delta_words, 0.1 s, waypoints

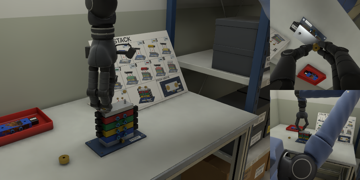R -83 285 656, 0 100 0, -24 0 -97, 15, tips 0 -19 176, 15 18 178, -15 19 178. Base. Camera 427, 0 36 93, 100 0 0

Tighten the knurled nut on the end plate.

R right 1 near 1 cw 45 close 14t500517493i500489496m500485494 B500500500
